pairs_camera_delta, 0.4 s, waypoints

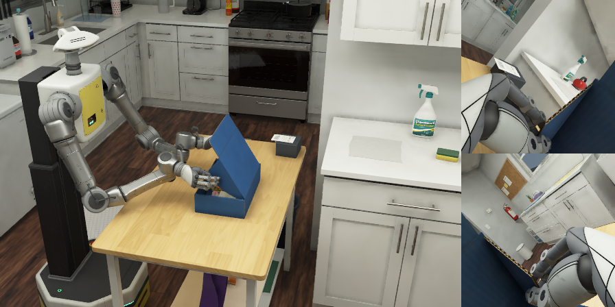R -60 105 2191, 97 16 16, 8 45 -89, 2, tips 17 42 134, 25 62 137, 7 59 136, -12 53 131. L 14 -25 2450, 82 44 -37, -55 38 -74, 2, tips 17 -40 134, 25 -59 136, 6 -57 136, -12 -51 131. Base. Camera 1245, 0 -89 -45

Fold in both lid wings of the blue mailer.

R: position x=-5 y=+11 z=+11 rotation rx=+0.4 ry=+0.6 rz=-1.5 grip=-1 thumb thumb_x=+2 thumb_y=+12 thumb_z=-4 index index_x=-2 index_y=-13 index_z=-5 middle middle_x=+0 middle_y=-5 middle_z=-2 ring ring_x=+0 ring_y=+0 ring_z=+0 | L: position x=-7 y=+14 z=+3 rotation rx=-1.5 ry=+1.1 rz=-1.6 grip=-2 thumb thumb_x=+1 thumb_y=-10 thumb_z=-3 index index_x=-3 index_y=+12 index_z=-5 middle middle_x=+0 middle_y=+6 middle_z=-3 ring ring_x=+0 ring_y=+1 ring_z=+0
